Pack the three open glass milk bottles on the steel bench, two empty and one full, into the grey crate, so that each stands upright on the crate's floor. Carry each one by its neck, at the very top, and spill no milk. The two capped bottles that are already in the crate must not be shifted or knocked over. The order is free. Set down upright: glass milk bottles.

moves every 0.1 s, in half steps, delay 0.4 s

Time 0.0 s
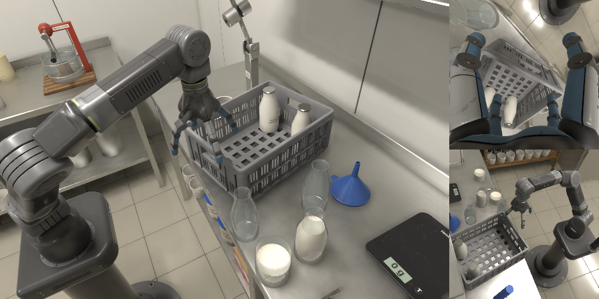C541 R476619396500600500457500590150t500414647i586500647m500586647r414500647e406583343

hold
Ri503500499r497500499
Ri511500495r489500495
Ri517500491r483500491
Ri521500487r479500487
Ri517500489r483500489
Ri512500492r488500492
Ri507500494r493500494
Ri504500496r496500496
Rt500501500
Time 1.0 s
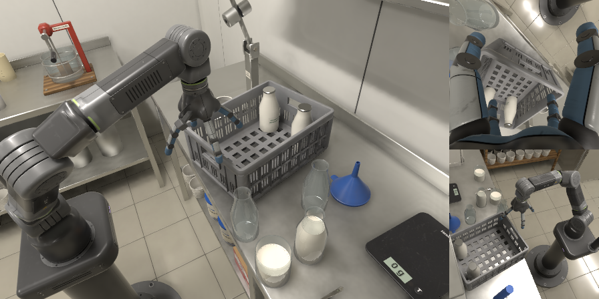C541 R476619396500600500457500590150t500414647i604500637m500586647r396500637e406583343

R504498499t500506500m500494500
R511496495t500511500m500489500
R526492489501494498500t500512500m500489500
R541488483501486496500t500510500m500490500
R560482476502470491500t500507500m500489500
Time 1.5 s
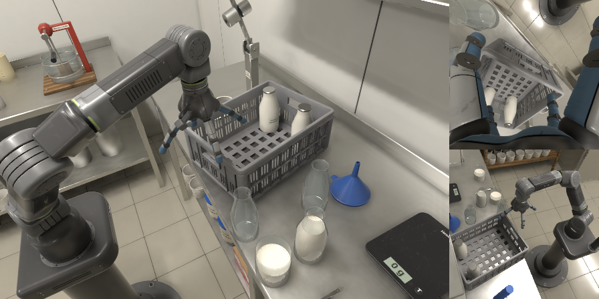C541 R476619396500600500457500590150t500415647i614500629m500585647r386500629e406583343

R573478471503452487500t500505500m500489500
R576478468503436481500t500504500m500489500
R573480469502426475500t500506500m500489500
R565482473499420471500t500507500m500489500
R559484474494420470500t500508500m500489500
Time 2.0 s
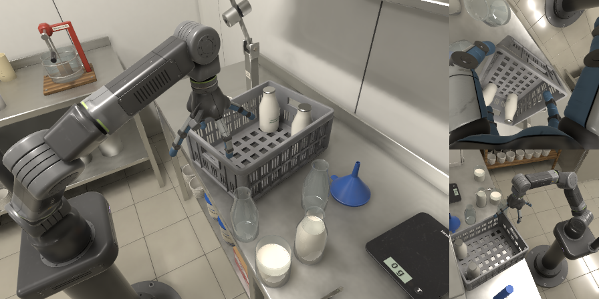C541 R485616393503600501446501584121t500431647i614500629m500568647r386500629e410585345

R556484477492420469500t500508500m500489500
R553486480488422468500t500508500m500495500
R551488481483424467500t500508500m500495500e499508480
R549490481481424468500t500507500m500496500e497508480
R547490482477424467500t500501500m500499500
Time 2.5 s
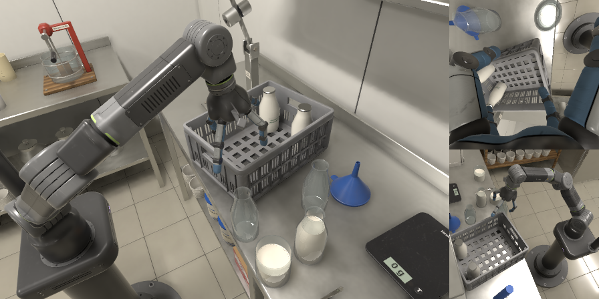C541 R500612387520598508410515541096t500440647i614500629m500552647r386500629e415591343

R547492482475426465500t500508498i499500501m500487497r501500501
R547494484470428464500t500503500i500500501m500499500r500500501
R550496485468430465500t500505500
R550496485464432464500m500505501
R552500487462434464500
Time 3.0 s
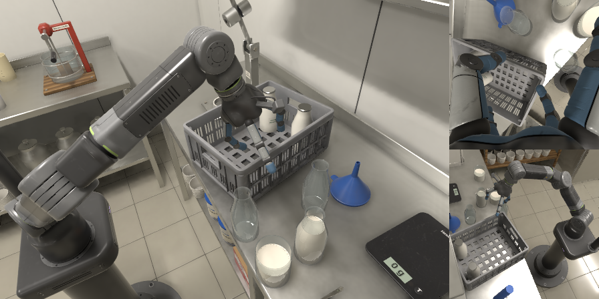C541 R512609382538592512410539481081t500449647i614500629m500546647r386500629e416593339

R555504488458436465500
R557508489456438464500
R558514493452438465500
R561522495449440463500
R564536500448446466500
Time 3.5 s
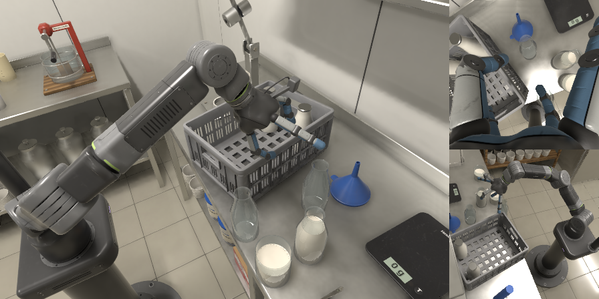C541 R524608379555583513447547429074t500455647i614500629m500545647r386500629e416597334

R568550507448450466500
R563556513456460472500
R553556515466472480500
R538546513481484488500
R525532510490492494500
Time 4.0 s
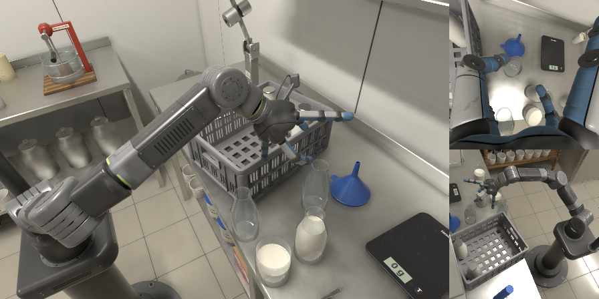C541 R538613378570571512496521402074t500455647i614500629m500545647r386500629e419603331

R514520505
hold
hold
hold
R499504504
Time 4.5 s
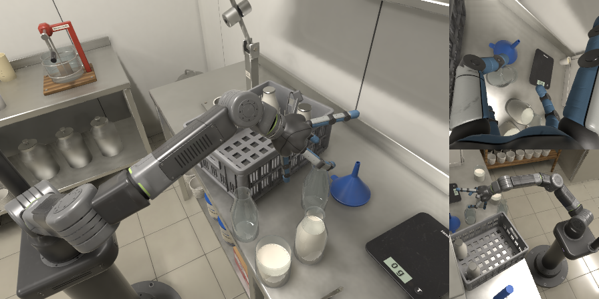C541 R548623380576564511515500401074t500455647i614500629m500545647r386500629e423609331

R500510506
R498522509
R498534509t500503500m500497500
R498548507t500504499m500494499
R499556504t500511497i497500502m500484496r503500502
R499556502t500504500i500500499m500496500r500500499e497510486
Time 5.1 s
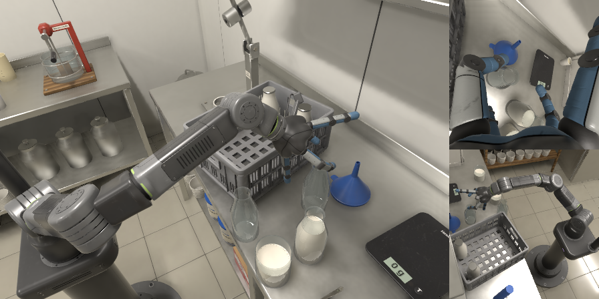C541 R549625381576564511515500401074t500455647i614500629m500545647r386500629e424610331

R500550500t500504500i499500500m500494499r501500500
R500536500t500511498i497500503m500485496r503500503
R500524500t500500501i502500499m500501501r498500499
Rt500507499i499500501m500490498r501500501
Rt500495502i502500498m500509503r498500498
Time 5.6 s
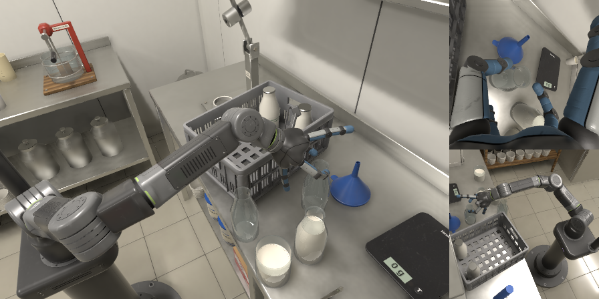C541 R548636382576564511515500401057t500463646i612500631m500535645r388500631e424612329

Rm500506502
Rt500502501m500500502
Rt500510500m500490500
Rt500512500m500488500
Rt500503499m500496498
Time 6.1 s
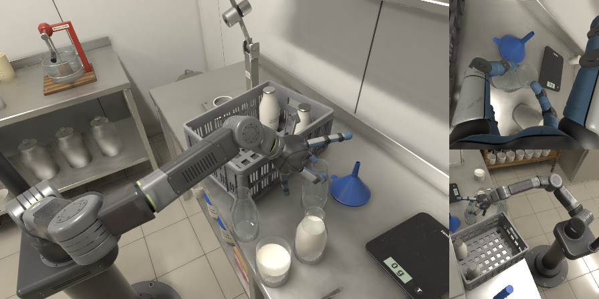C541 R548640382576564511515500401047t500467646i613500631m500531645r387500631e424613328

Rt500509495i497500503m500485493r503500503
Rt500519489i494500505m500471483r506500505
Rt500525486m500464478
Ri494500505m500466480r506500505
Rt500525487i494500505m501465480r506500505
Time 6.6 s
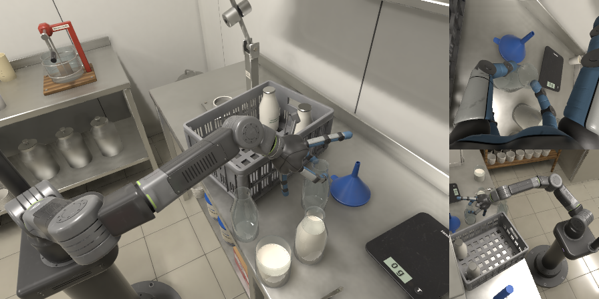C541 R548640382576564511515500401040t500472647i614500629m500528647r386500629e424613328

R500494500i493500505r507500505
R500488500i493500505r507500505
R500480500m501465479
R498472500i495500503r505500503
R500464500
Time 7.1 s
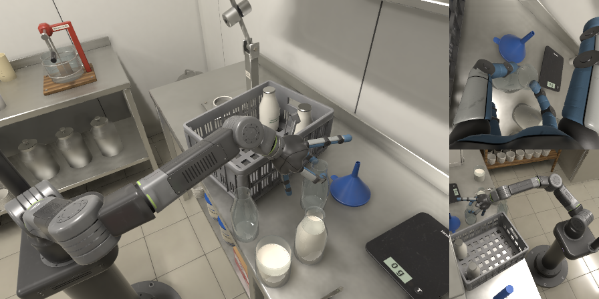C541 R548640382576564511515500401036t500474645i606500636m499526645r394500636e424613328

R500460500
R500468500i497500501m502465479r503500501
R498478500
Ri497500502r503500502
Ri495500502r505500502
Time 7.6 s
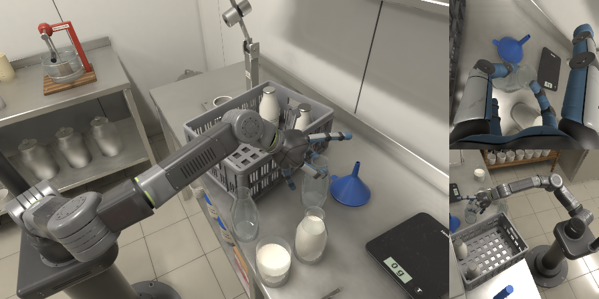C541 R548634382576564511515500401036t500474645i598500642m499526645r402500642e424612329

hold
Ri498500501r502500501
Ri498500501r502500501
R500496500
R500488500
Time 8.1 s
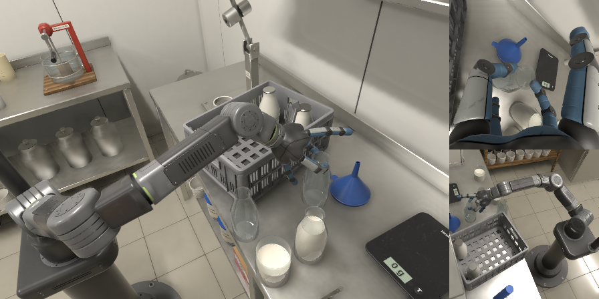C541 R548631382576564512515500401036t500474645i593500644m500526645r407500644e424611330

R500474500
R499458502
R498440507
R498422515
R494406524
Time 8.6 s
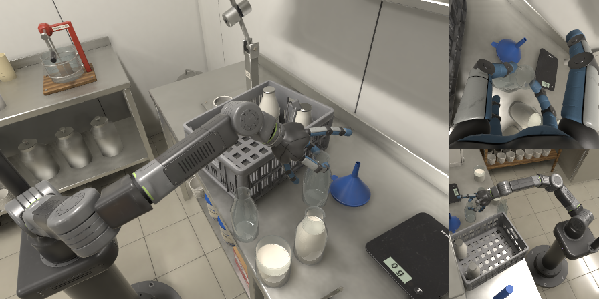C541 R548630383576564512515500401036t500474645i590500645m500526645r410500645e424610330

R491392531500498500500
R486386543500496500500
R482388552500492500500
R477400562500490500500
R472414569500488498500
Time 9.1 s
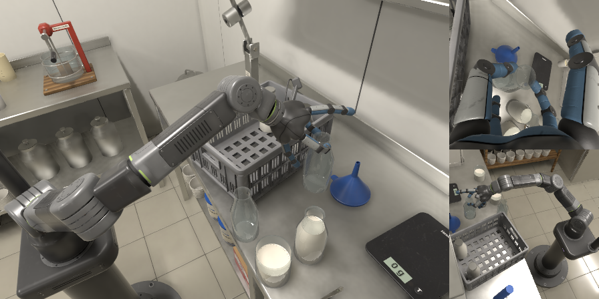C541 R548614385576564512515500401036t500474645i590500645m501526645r410500645e424606336

R469434574500486498500
R467454579500486500500
R464474584500484500500
R459492591500484500500
R458514593500482500500e496494499
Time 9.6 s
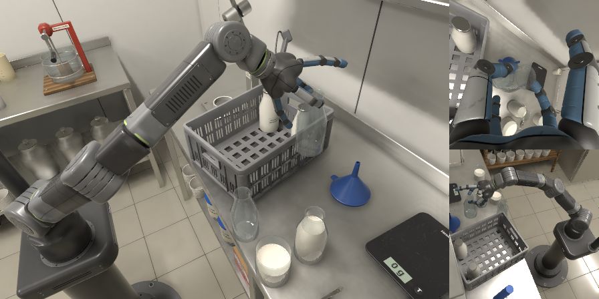C541 R543592398575564517522500402036t500474645i590500645m501526645r410500645e426599352

R459532597500482500500
R462552594500484500500
R466568593502486500500
R471582586502488500500m499465479
R477592578
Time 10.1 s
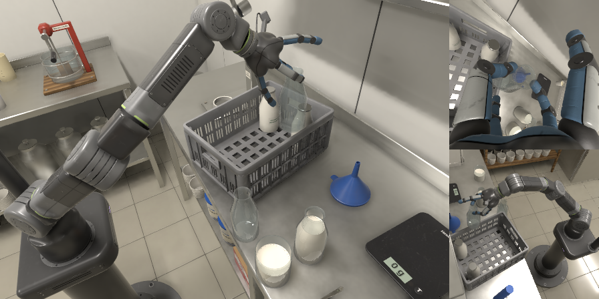C541 R534589418572564526534500406036t500474645i590500645m500526645r410500645e425597358

R483598570
R487606563
R492606550m503465480
R494604534
R498588517
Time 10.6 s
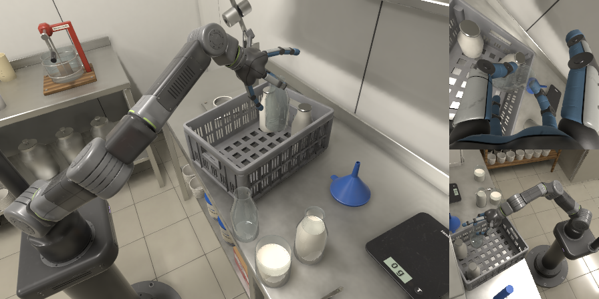C541 R528606438570564533542500409036t500474645i590500645m499526645r410500645e427600355

R498574509
R499556502
R498540500
R501528498
R500520500
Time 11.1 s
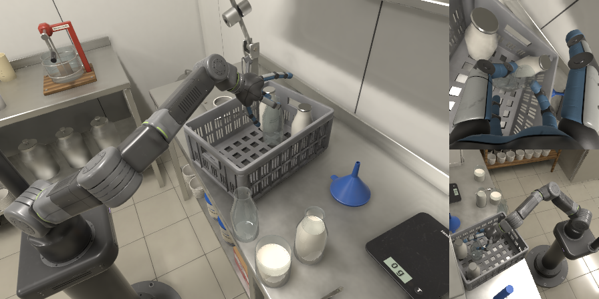C541 R526628447570564533542500409036t500474645i590500645m500526645r410500645e430606354

R500516500
R500514498499500502500
Rm498465479
hold
hold
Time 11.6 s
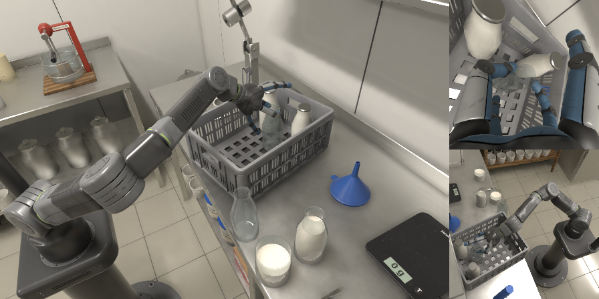C541 R526635448570563533543500410036t500474645i590500645m502526645r410500645e431608352

R500500500500500500500
Rm496465479
hold
hold
R500500500500500500500
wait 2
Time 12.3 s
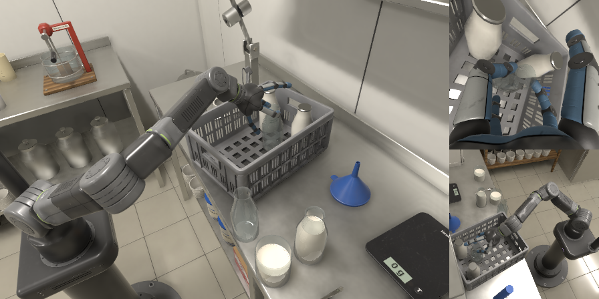C541 R526635448570563534543501410036t500474645i590500645m501526645r410500645e431608352

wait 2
Rt500513495m499481492
Rt500499500m500499500
Rm500501500
Rt500499500m500501500
Rt500499500m499501500
Rt500498500m499502500
Rt500492500i510500495m499508500r490500495
Ri514500492m499509500r486500492
Ri517500489m500507500r483500489
Rt500498501i515500489r485500489
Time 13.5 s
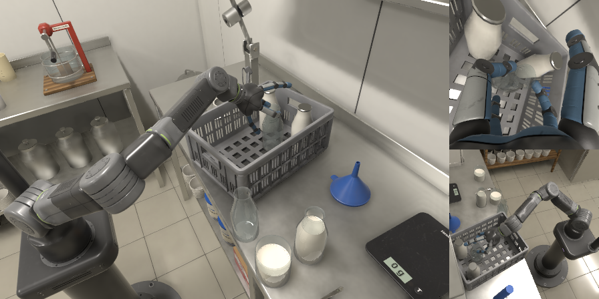C541 R526635448570563534543501410041t500471646i590500645m501529646r410500645e431608352

Rt500495501i511500492m500505501r489500492
R501498498498500500500t500492501i507500495m500508501r493500495
R501486496496500501500t500493500i504500497r496500497
R500464492i502500498r498500498
R502446483
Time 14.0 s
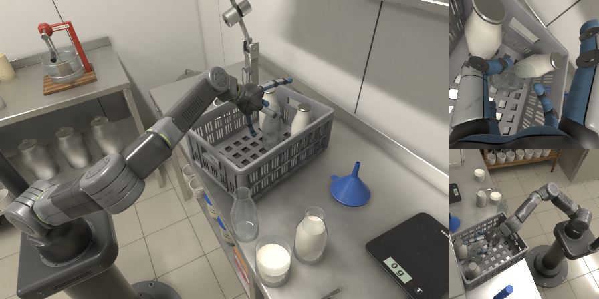C541 R526635448570563534543501410058t500463646i606500635m500537646r394500635e431608352

R506438466
R512436443
R514436420
R518438400500504500500
R519442390500510500500
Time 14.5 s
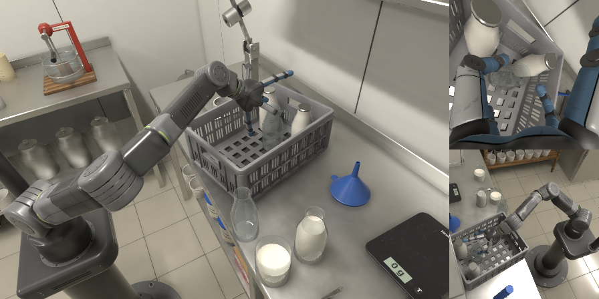C541 R526630446569564533543500410073t500455647i614500630m500544647r386500630e431607352

R518448386500520500500
R520456383500530500500
R516464386500538500500
R515472391500542500500
R514480395500544500500
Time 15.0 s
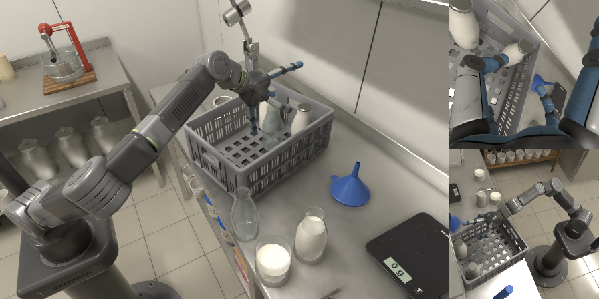C541 R530616428570564531541500409073t500455647i614500629m500545647r386500629e427604345

R513488399500544500500
R512496402500544500500
R510502402500546500500
R509512399498546500500
R508520395498544500500
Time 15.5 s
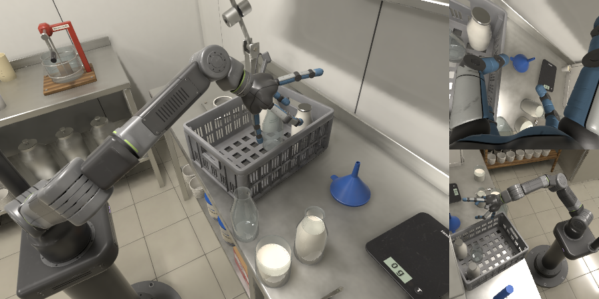C541 R533608403576564511514500401073t500455647i614500629m500545647r386500629e420598339

R506530387498540500500
R505538383500536500500
R504544385500528500500
R502548388500518500500
R501546399
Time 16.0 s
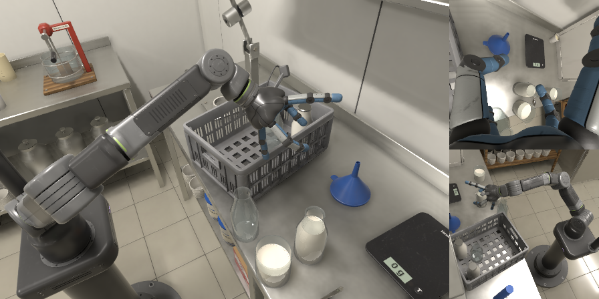C541 R536610379575564485480500402073t500455647i614500629m500545647r386500629e417595338

R500542413500504500500
R500532436
R500522459
R498514478
R499506490
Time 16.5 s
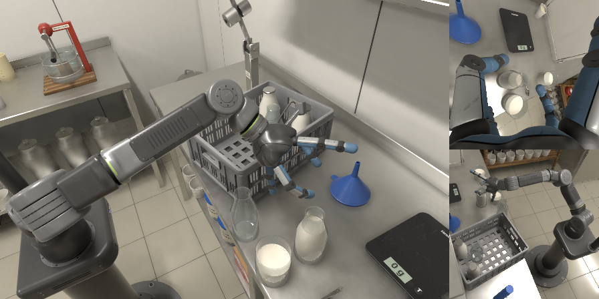C541 R536619354571564470461500408073t500455647i614500629m500545647r386500629e413597329

R499502496
hold
hold
R500504502
R500510506
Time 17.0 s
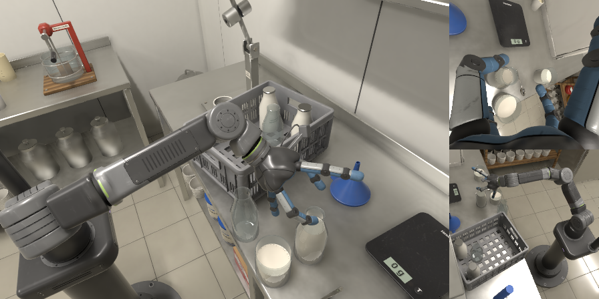C541 R536624344570564470460500408073t500455647i614500629m500545647r386500629e411599324

R500522508
R499534511t500503500m500497500
R500548508t500504500i500500501m500494499r500500501
R499556504t500511498i496500503m500484496r504500503
R499556502t500504500i501500500m500496500r499500500
R500548500t500506499i499500501m500493499r501500501
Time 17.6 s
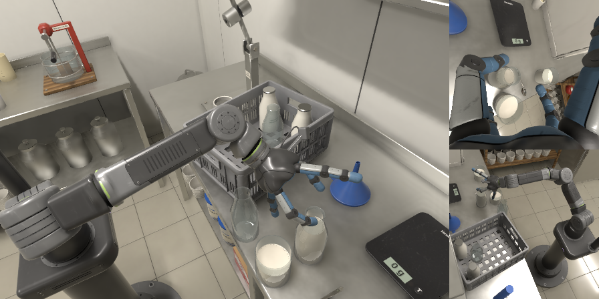C541 R536626345570564470460500408073t500455647i614500629m500545647r386500629e411599324

R500536500t500512497i496500503m500484496r504500503
R500522500t500501500i501500500m500498500r499500500
R500512500m500505502
Rt500493502m499510503
Rt500497501
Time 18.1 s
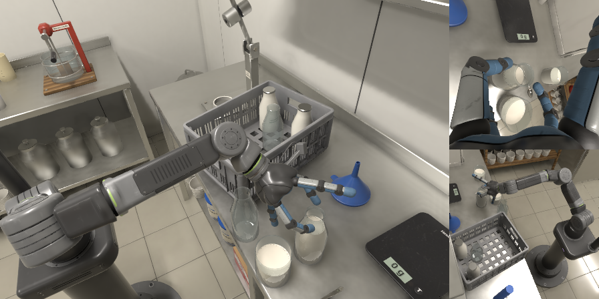C541 R536638346570564470460500408054t500464646i614500630m500534646r386500630e411602322

Rt500501501m500498501
Rt500508500m500490500
Rt500512500m500487500
Rt500512500m500488499
Rt500506498i499500501m500490496r501500501
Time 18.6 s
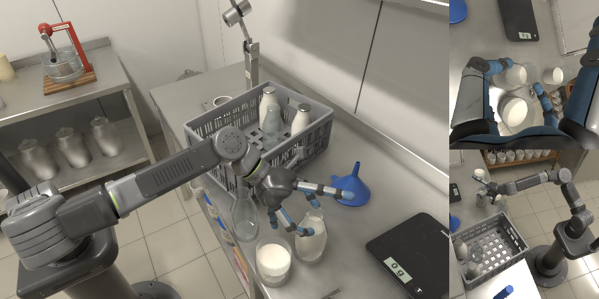C541 R536640346570564470460500408056t500464646i614500630m500536647r386500630e411603321

R500500498t500515492i495500504m500476487r505500504
R500500498t500524486i494500505m500464478r506500505
R500496500t500525486i494500505m500464478r506500505
R500492500t500527485i494500505m501463477r506500505
R500484500i493500505r507500505
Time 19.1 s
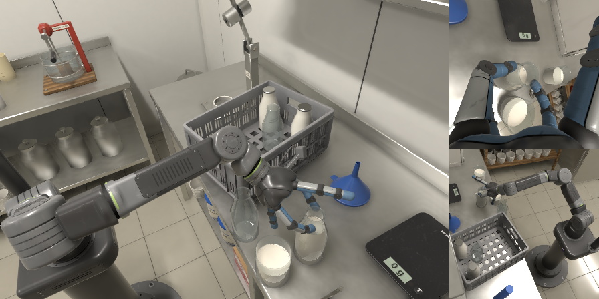C541 R536640346570564470460500408038t500472647i614500630m500527647r386500630e411603321

R500474500i493500505r507500505
R499462502i493500504r507500504
R499456502i493500504m504463477r507500504
R499458502i493500504m505463477r507500504
R498468500i493500504r507500504
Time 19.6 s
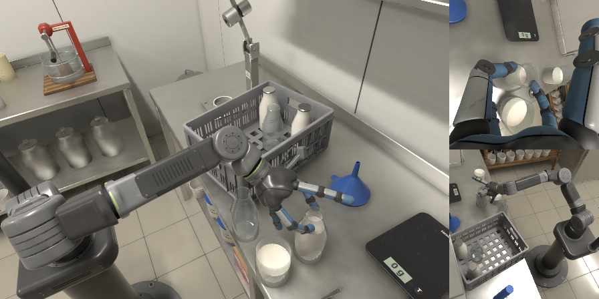C541 R536639346570565470460500408036t500474646i604500637m498526646r396500637e411603321

R498482500
R498490500
hold
hold
hold
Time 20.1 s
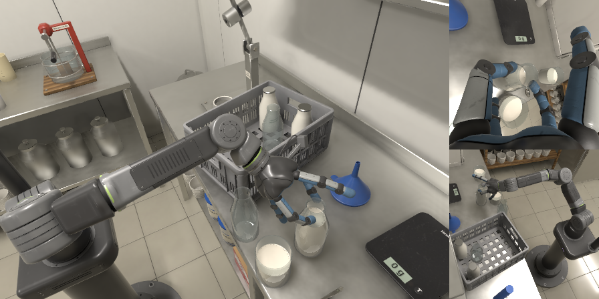C541 R536632346570564470460500408036t500474646i594500643m498526646r406500643e411601322

R500490500
R499482502
R497464505
R495450512i499500500m505463477r501500500
R490434525
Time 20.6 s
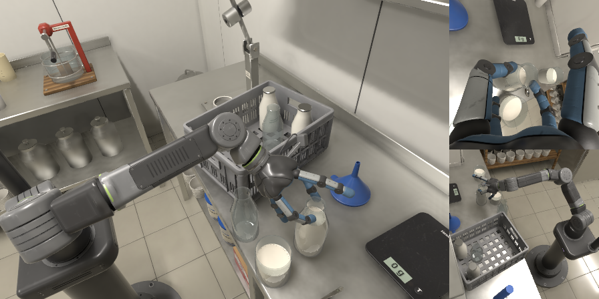C541 R536631346570564470460500408036t500474646i592500644m498526646r408500644e411600323

R484426541
R476418560i498500501r502500501
R471412573500498500500
R466412583500496500500
R465414588500492500500
